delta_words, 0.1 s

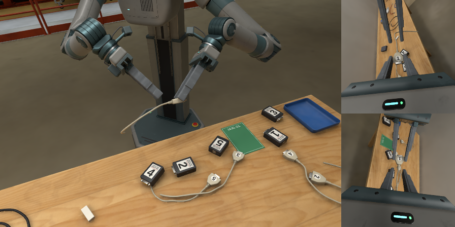R -72 396 552, 68 66 -30, 23 -59 -78, 30. L 1 415 558, -57 57 -60, -23 58 78, 38. Camera 645, -5 65 75, 100 7 0

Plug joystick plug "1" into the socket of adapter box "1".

R right 9 down 9 near 5 tipaway 0 L right 0 close 10
